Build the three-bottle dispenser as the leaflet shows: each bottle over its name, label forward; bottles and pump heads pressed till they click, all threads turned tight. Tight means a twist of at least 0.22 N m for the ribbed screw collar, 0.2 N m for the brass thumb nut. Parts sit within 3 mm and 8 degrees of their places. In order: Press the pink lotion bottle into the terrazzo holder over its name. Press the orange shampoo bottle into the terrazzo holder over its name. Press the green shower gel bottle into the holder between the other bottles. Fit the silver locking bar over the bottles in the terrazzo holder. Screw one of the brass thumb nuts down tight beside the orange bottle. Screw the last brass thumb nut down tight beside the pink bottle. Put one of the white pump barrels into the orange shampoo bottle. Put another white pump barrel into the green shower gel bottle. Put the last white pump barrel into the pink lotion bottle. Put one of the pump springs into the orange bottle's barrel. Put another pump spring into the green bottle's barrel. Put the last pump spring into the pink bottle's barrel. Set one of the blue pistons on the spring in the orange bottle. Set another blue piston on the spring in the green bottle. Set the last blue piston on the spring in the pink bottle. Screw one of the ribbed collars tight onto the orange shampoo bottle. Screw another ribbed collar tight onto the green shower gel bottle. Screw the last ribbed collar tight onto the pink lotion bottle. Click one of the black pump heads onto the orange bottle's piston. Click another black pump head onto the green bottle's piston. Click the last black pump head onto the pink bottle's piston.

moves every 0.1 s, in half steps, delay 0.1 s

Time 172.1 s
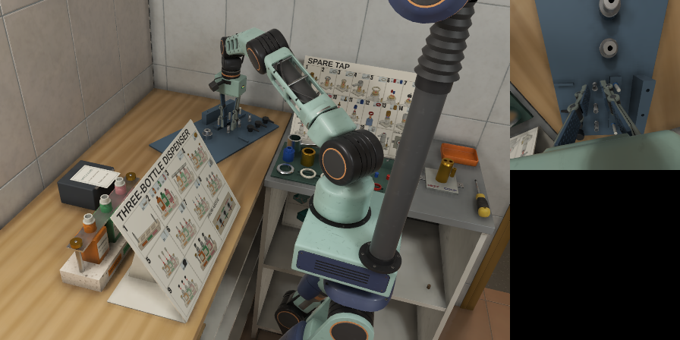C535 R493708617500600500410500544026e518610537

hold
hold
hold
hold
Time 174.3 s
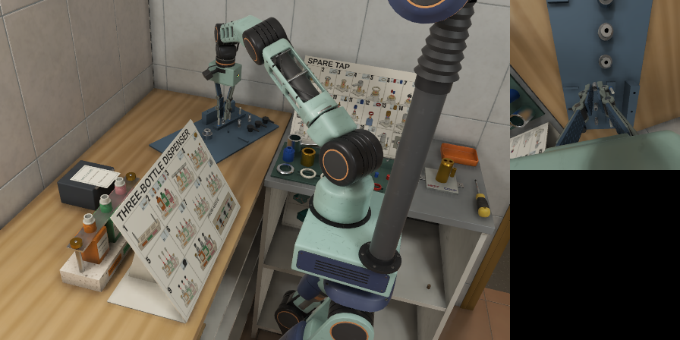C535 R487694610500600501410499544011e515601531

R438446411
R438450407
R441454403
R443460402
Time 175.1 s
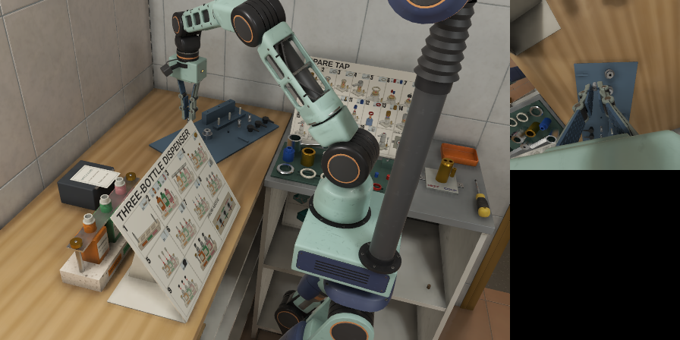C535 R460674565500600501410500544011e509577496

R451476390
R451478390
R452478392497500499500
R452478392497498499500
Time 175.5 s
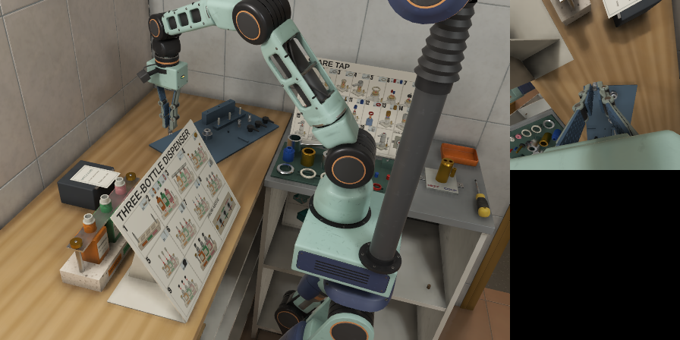C535 R451670544500600501410499543011e510572486

R452478392
R451478390
R451478390
R451476390
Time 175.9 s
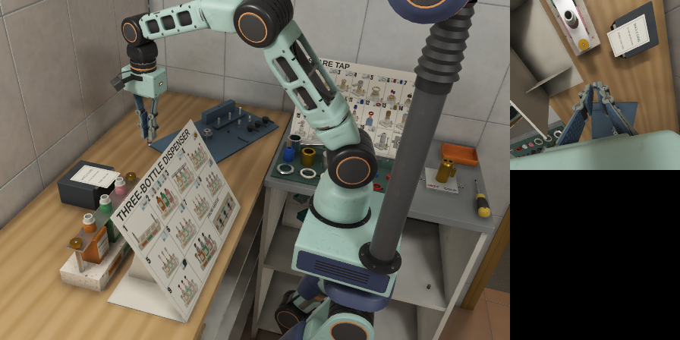C535 R439664517500600501409500542011e511569473

R452478392
R454482391498498501500
R457486388
R458488385
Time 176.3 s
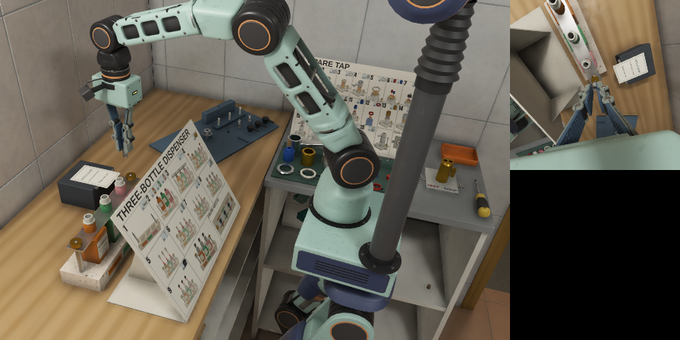C535 R428660493500600501409500541011e509570464

R461492384
R468500383
R474506389e489516453
R482512397
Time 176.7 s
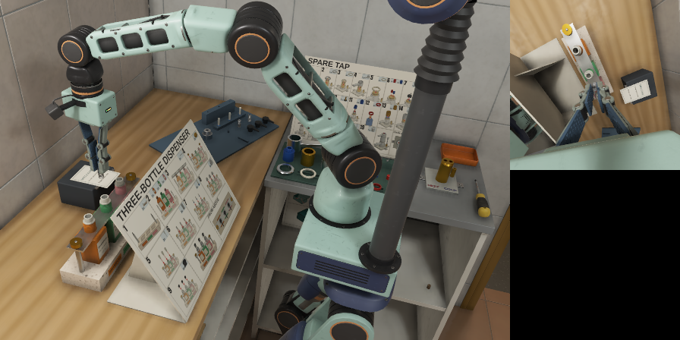C535 R421660468500600501409500541011e506573454

R489516413500498500500
R496524434
R496526456
R499526477
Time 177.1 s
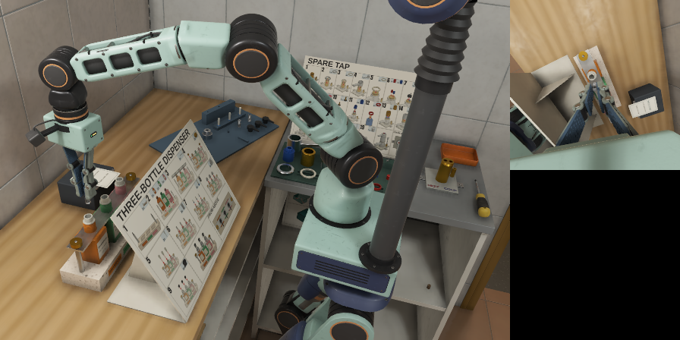C535 R420663453501600501409500541011e505576448

R500522489
R501516497
R500508500
hold
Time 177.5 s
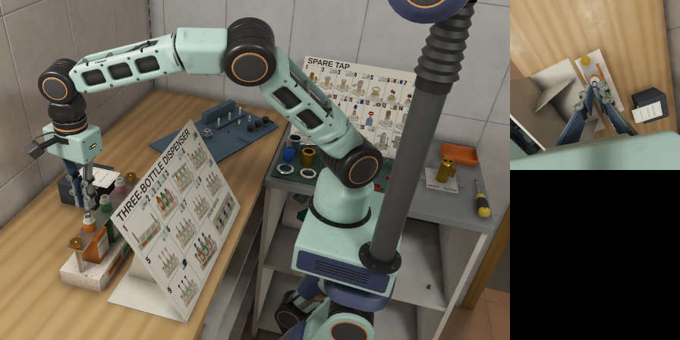C535 R420668451501600501409500541011e505577447

hold
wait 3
R503502501
R503504501501502502500
R500506500
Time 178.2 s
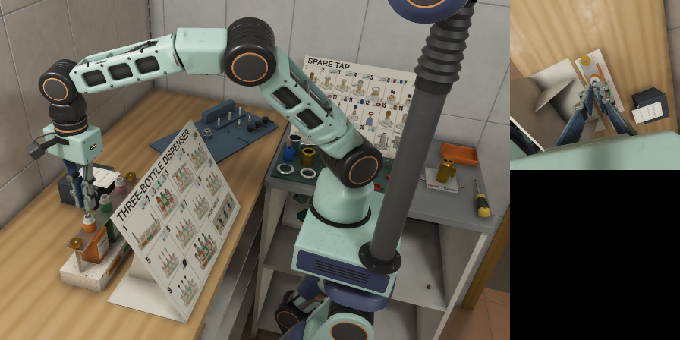C535 R420668451500600501409500541011e505577447

R500508500500500500500
R500512500
R500512500
hold
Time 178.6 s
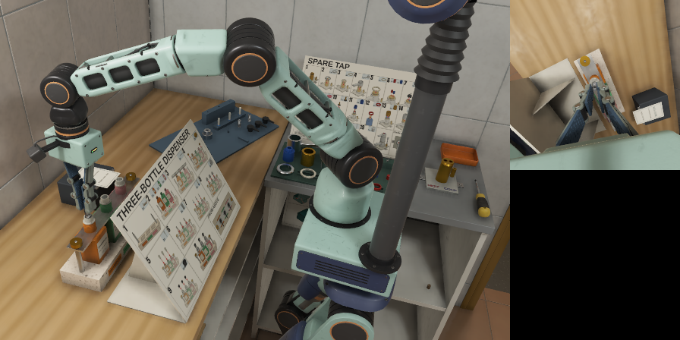C535 R420670451500600501409500541011e505577447

hold
hold
R500508500
R500516500
R500520500
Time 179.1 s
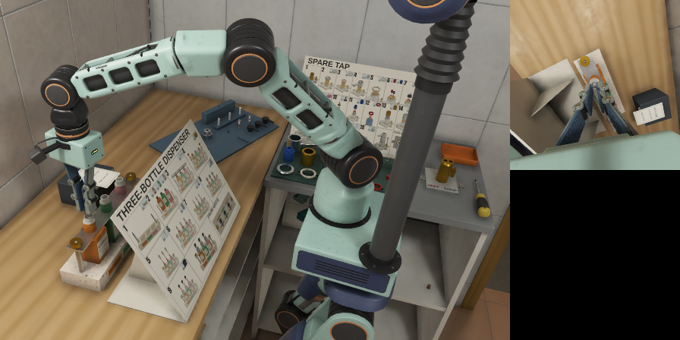C535 R420672451500600501409500541011e504577446

R500516500500500500511
R500510500
R500504500
hold
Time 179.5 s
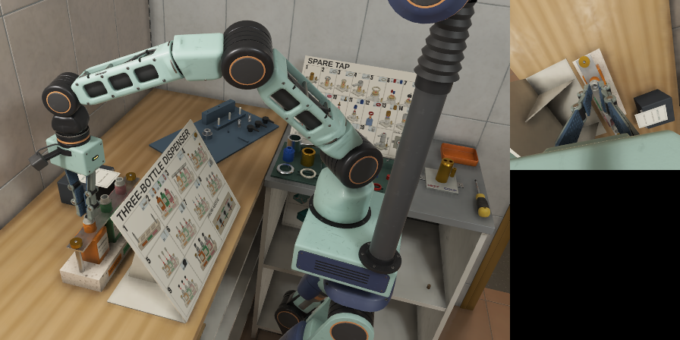C535 R420675451500600501409500541022e503578446

hold
hold
R502490506
R503480518500502500500
R509478546498508501500
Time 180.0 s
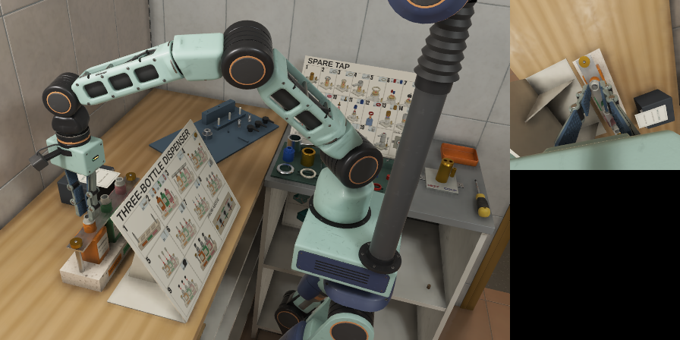C535 R420674452500600501409500541022e504578446

R514480574498512501500
R520482598498516501500
R526484613500520500500
R530486616500520500500
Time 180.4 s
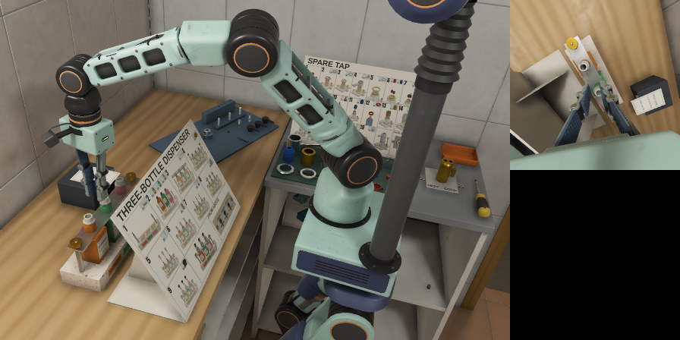C535 R423670466499600500413499549022e506574452

R534488616498520501500
R539494618498522501500
R540498615500524500500
R542504613500524500500
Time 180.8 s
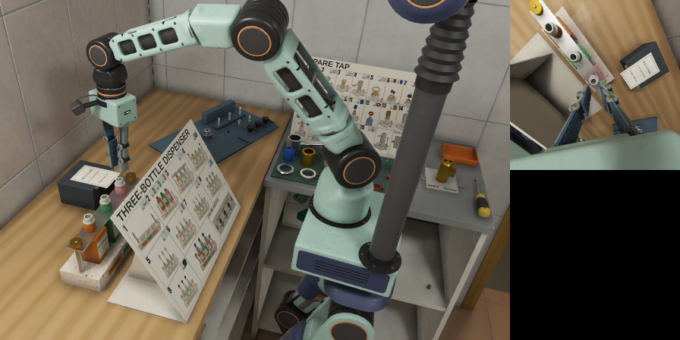C535 R430667492498600499422500562022e509570462

R545506611500524500500
R548508612500524500500
R551512609500526500500
R553514608500526500500
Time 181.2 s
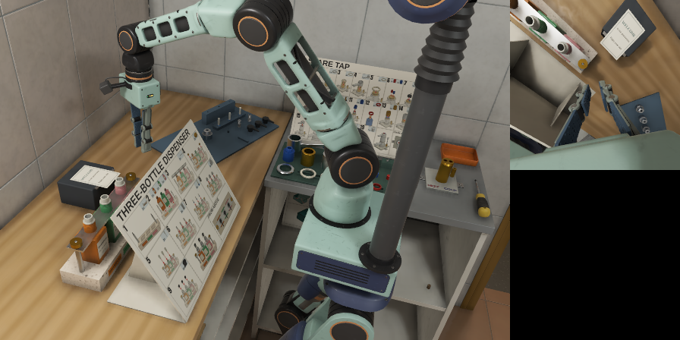C535 R442669520498600498436500577022e510569473

R553514610498526501500
R553514608499526503500
R552516611501526502500
R551514609501524502500
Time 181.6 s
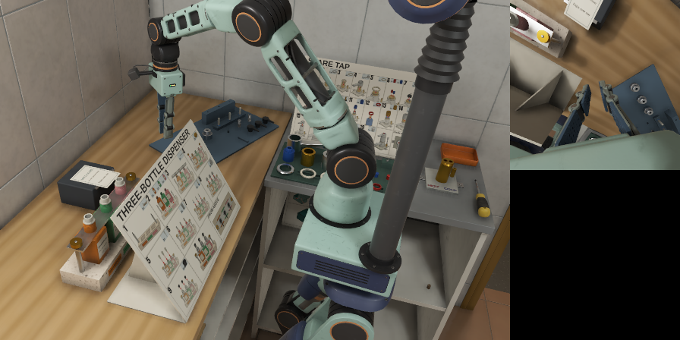C535 R452672541497600498451501587022e510571481

R553514610500524500500
R553514610500526500500
R553514610501526502500
R553514608501526502500
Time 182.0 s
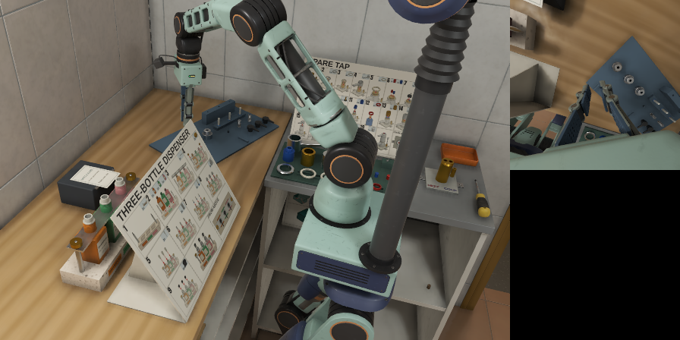C535 R465675567496600498471501596022e508578498

R553516610501526502500
R553518608501526502500
R554522607501526502500
R557526602503522501500
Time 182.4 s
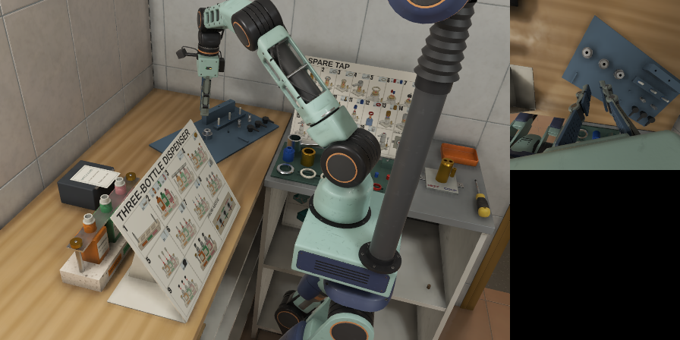C535 R475678589494600498488501599022e509585510

R561532602503522503500
R561538598502520504500
R563542593501520502500
R561546583503516501500
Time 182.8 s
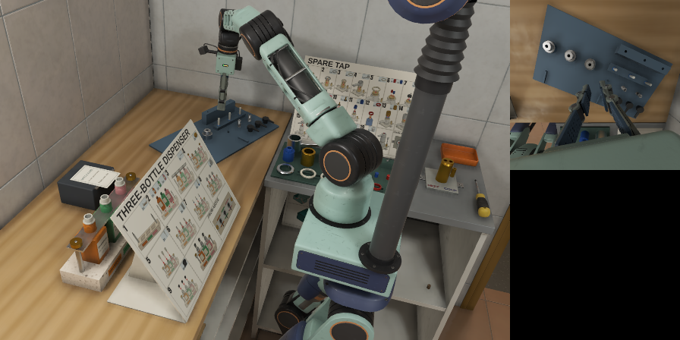C535 R488685611493600499504501600022e514597527

R555548568503512501500
R543544549503510501500
R530540535
R517534519503502501500
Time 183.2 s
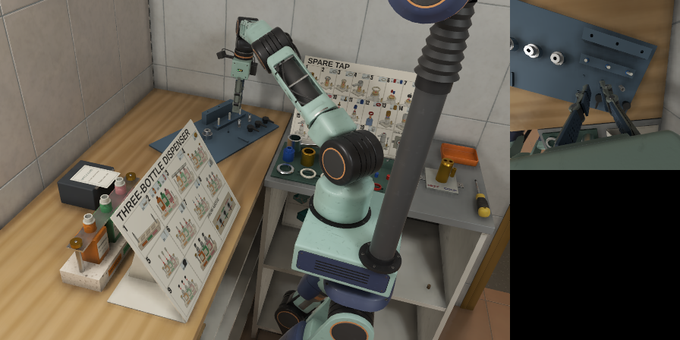C535 R501695626493600500515501599022e522611540

R508528509
R504520505500502500500
R501512502
hold
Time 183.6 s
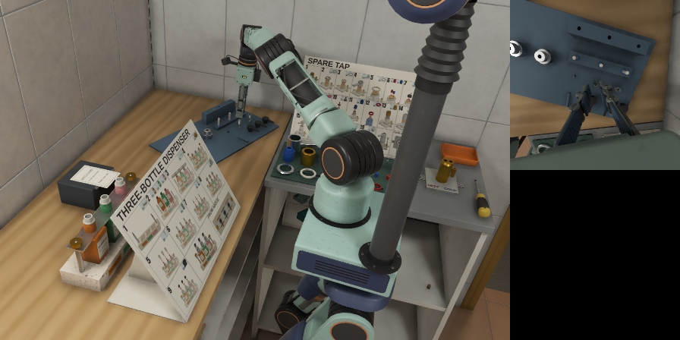C535 R503701628492600501516501599022e524615543

hold
hold
hold
hold
R500510500
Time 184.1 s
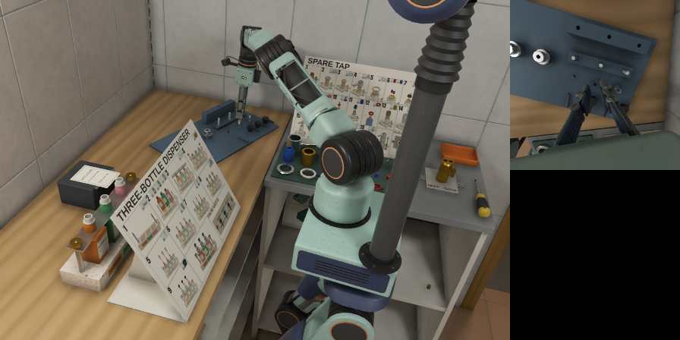C535 R503702628492600501516501599022e524615543

R498518501
R498524501502500499500
R498522501
R500516500
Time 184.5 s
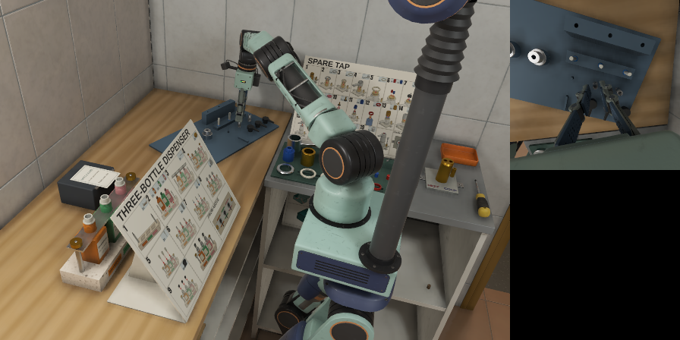C535 R503706628493600501517500599022e523617543

R501510502
hold
hold
R500498500500500500478
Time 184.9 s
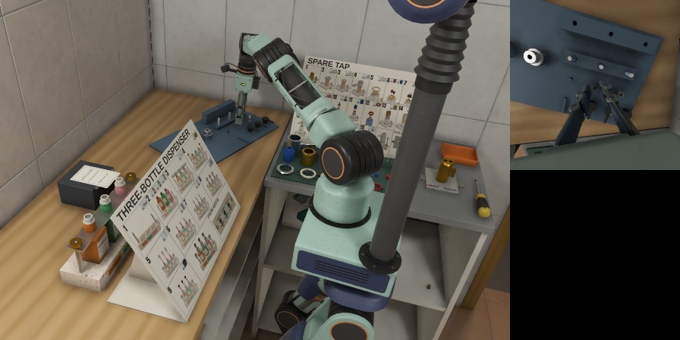C535 R503708629493600501516500599022e523618543

hold
R500500500
hold
hold
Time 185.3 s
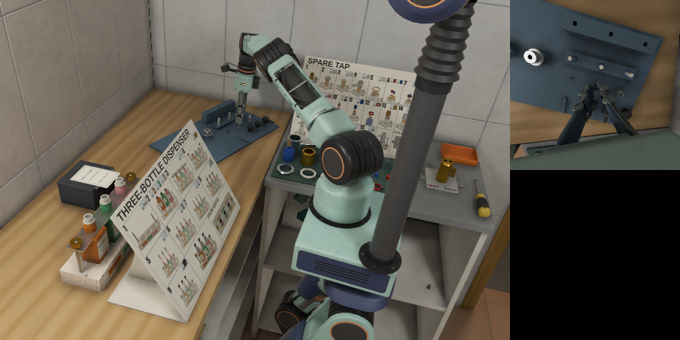C535 R503708629493600501516500599011e523618543

hold
R500498500
R500486500
R500474500
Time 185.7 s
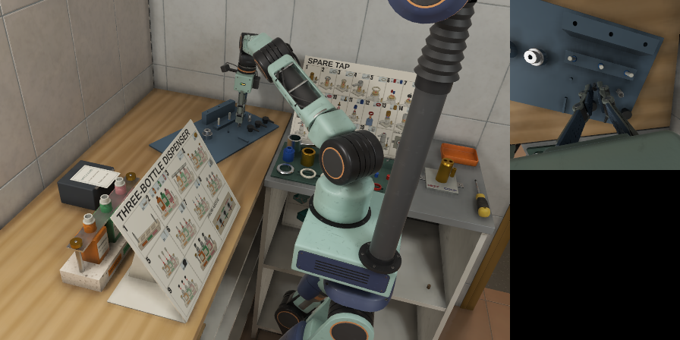C535 R503707629493600501516500599011e523618543

R500468500
R500468500
R500476500
R500486500e497498497
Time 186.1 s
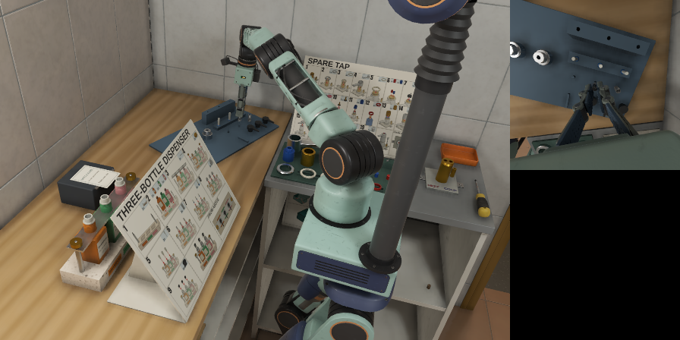C535 R503701629493600502516500599011e523615543

Re497500497
hold
R500500500
hold
R500498500
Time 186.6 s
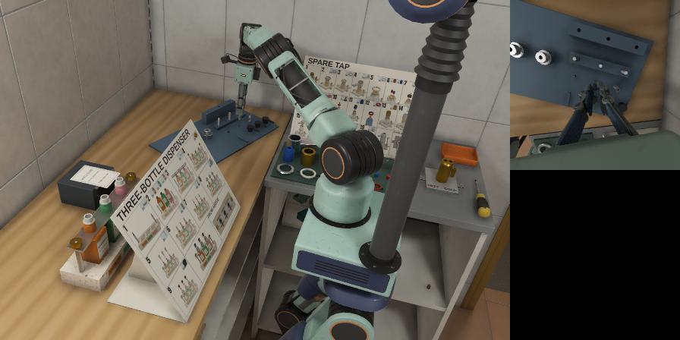C535 R503699629493600501516500599011e523614542

R499486498
R494474492
R476464473500498500500
R455462452
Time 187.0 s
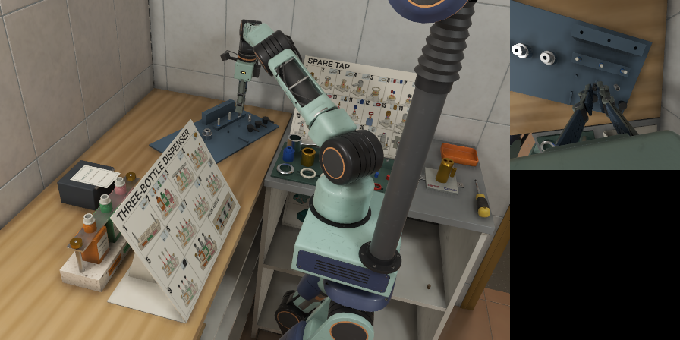C535 R502696627492600501516500599011e523612541

R439466428
R428472409499498498500
R426476399499496498500e449440417
R429476395e458446416
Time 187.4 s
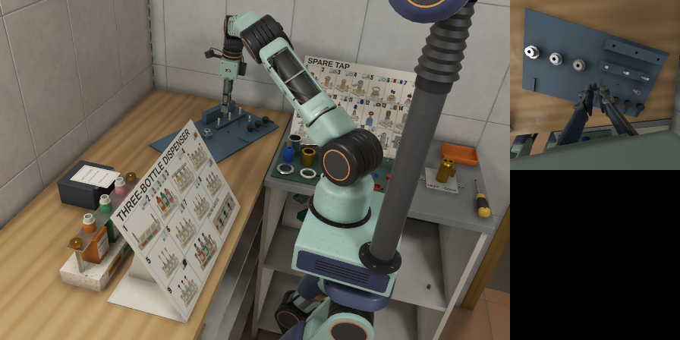C535 R486688608492600502514499599011e511596523

R435478397498498501500e470450419
R437478394498496501500
R439478393497496499500
R440480391
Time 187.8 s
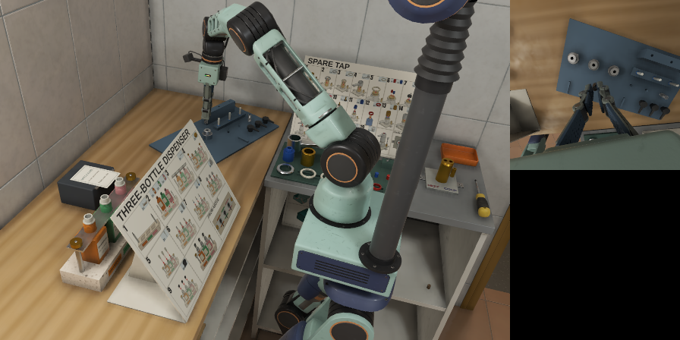C535 R472683585492600502512499599011e506585505

R441480388497498499500
R443480387497496499500
R444480389500496500500
R445480391500496500500
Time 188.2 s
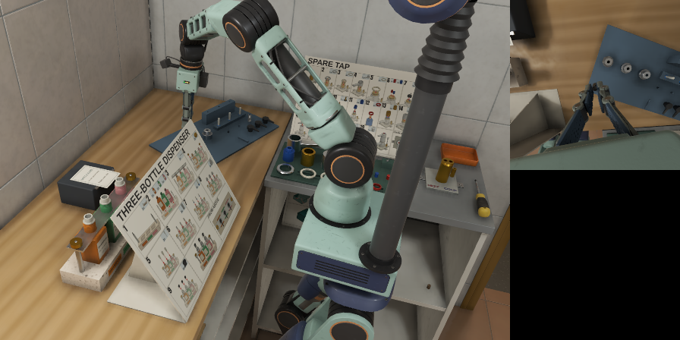C535 R459679560492600502510499600011e505577488

R445480386
R443480387497496499500
R443480387
R445480391498498501500
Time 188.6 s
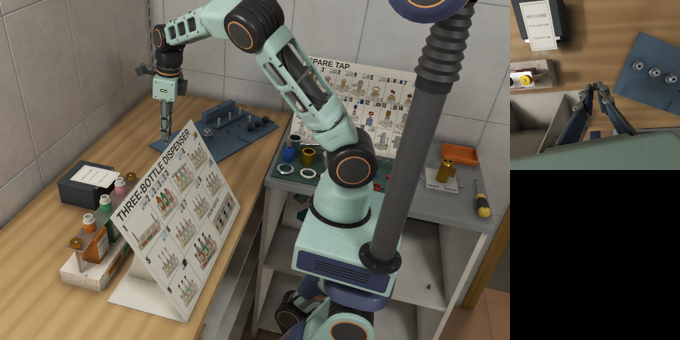C535 R447674535493600501507499600011e507572474

R446480388498496501500
R446480388
R448480387
R453480385498496501500
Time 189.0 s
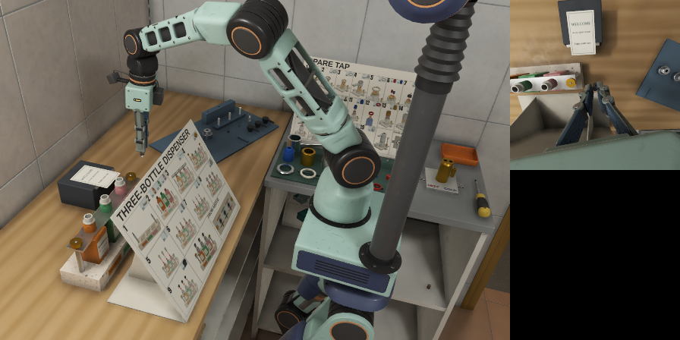C535 R436670514492600501506500600011e508571465

R456478382
R463480383500498500500e504504448
R469480387500498500500e507504449
R478484396
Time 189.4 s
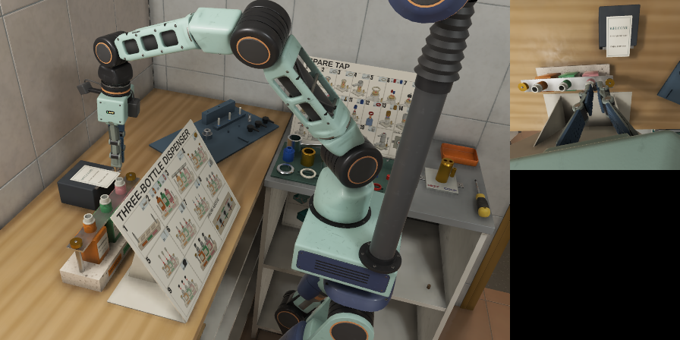C535 R427666488492600501504500600011e509571454

R486488417497498499500
R491496434
R497510458
R499518477
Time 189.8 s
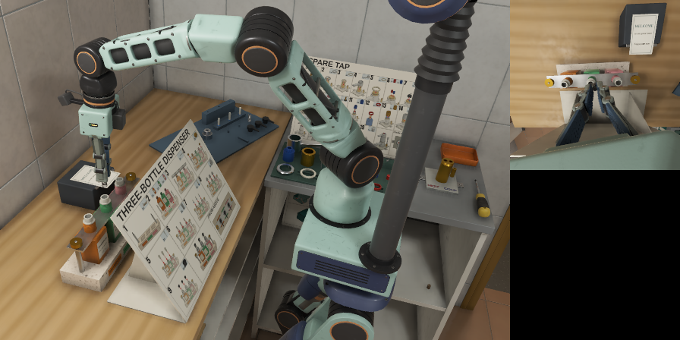C535 R424665470493600500503500600011e511572445

R499518492
R498512496
R502506499
hold
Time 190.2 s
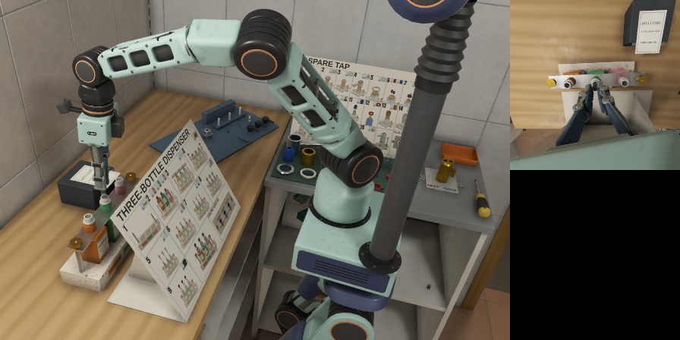C535 R424667469493600500503500600011e510572445

R500500500
hold
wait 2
R500502500501500502500
hold
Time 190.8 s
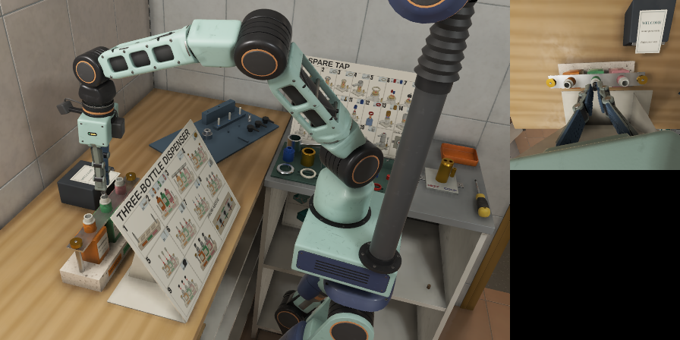C535 R424668469492600500503500600011e510572445

R500506500
R500510500
R500512500
R502510499
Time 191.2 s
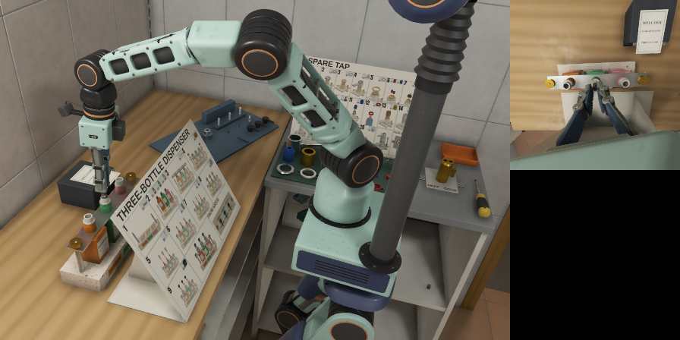C535 R424669469492600500503500600011e510572444

hold
R500508500
hold
hold
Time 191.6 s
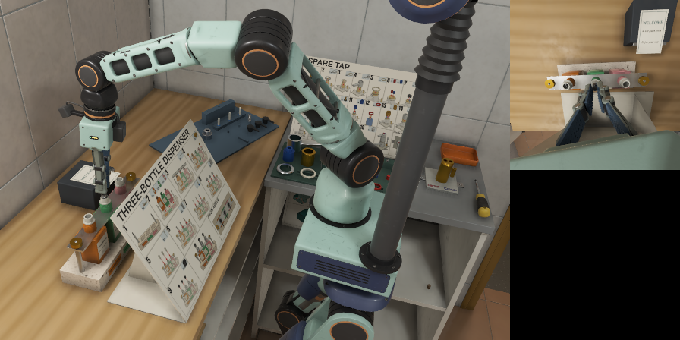C535 R424669469491600500503500600011e510572444

R501506502
R501504502
hold
R500502500
hold
R499502498
R501502497
hold
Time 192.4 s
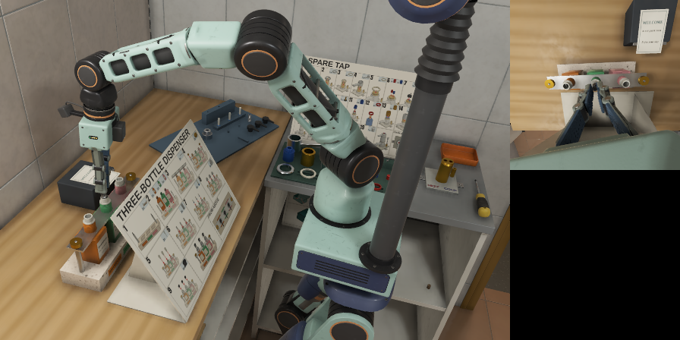C535 R424669469492600500503500600011e510573444

R502502499
R503502501
hold
R502504504
R499502503
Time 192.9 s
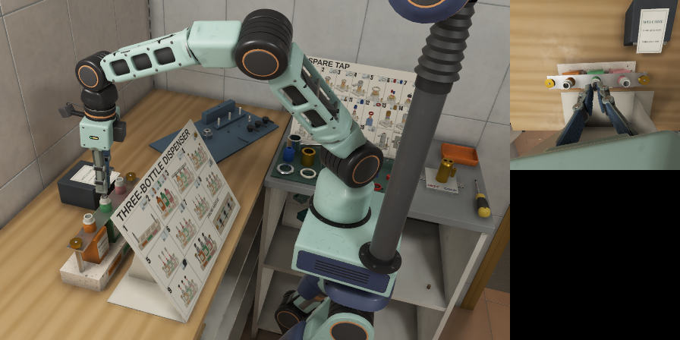C535 R425669469492600500503500600011e511572444

R499504503
R498504501
R499502498
R499502498
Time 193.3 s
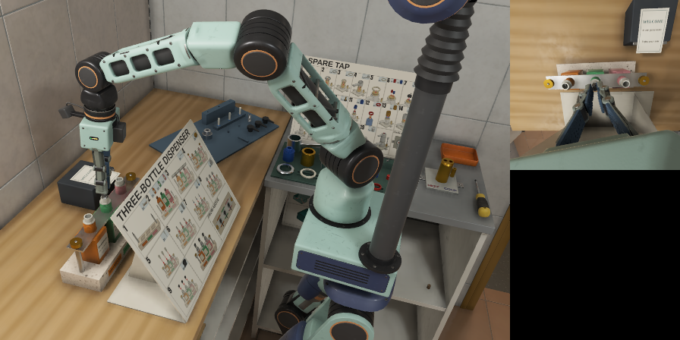C535 R425670469492600500503500600011e510573444

hold
hold
hold
R500508500
R500516500
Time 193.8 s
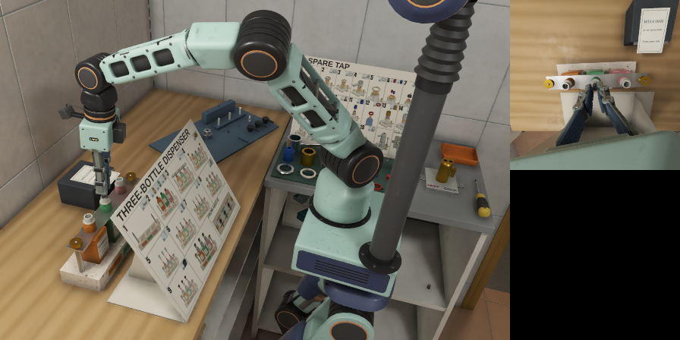C535 R425670469492600500503500600011e510573444

R500520500
R500516500500500500511
R500510500
hold
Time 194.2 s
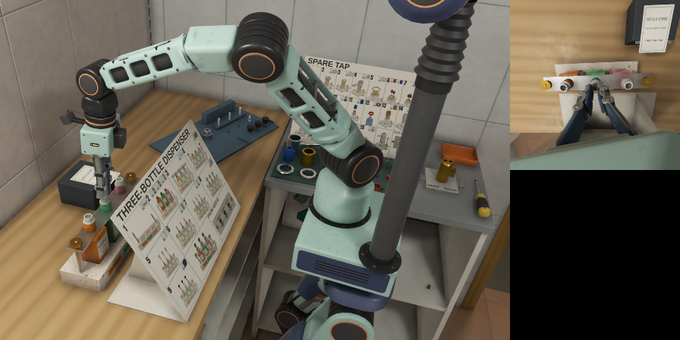C535 R425674469492600500503500600014e509574444

hold
hold
hold
R501490508
R504480520500502500500
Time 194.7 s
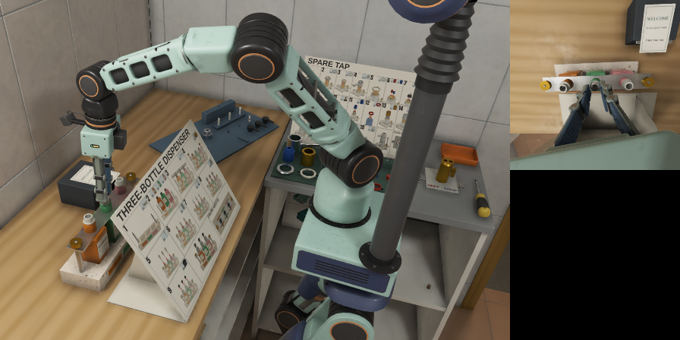C535 R425674469492600500503500600022e509574444

R510476550500506500500
R518480579500510500500
R527482604500512500500
R532484617501514502500
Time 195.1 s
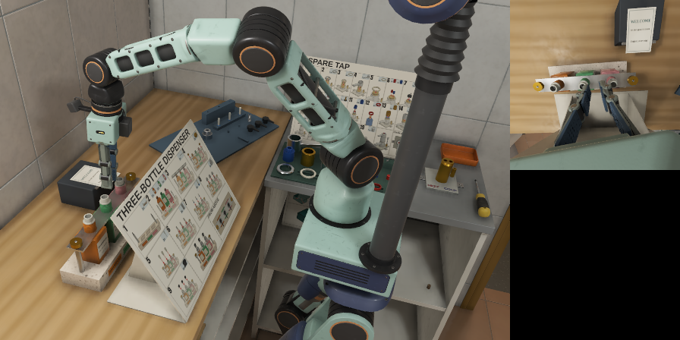C535 R428670482492600501508500600022e510571450

R537488621501516502500
R540492620501516502500
R545496620501518502500
R547498619500518500500
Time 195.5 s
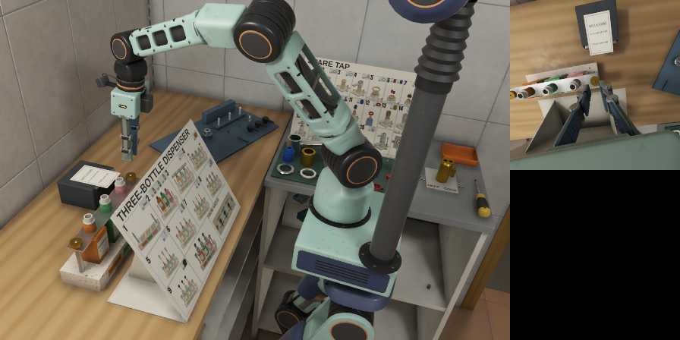C535 R435667505490600502518500598022e511569458

R549504616500518500500
R554508616503520501500
R557512613503520501500
R558514610501520502500
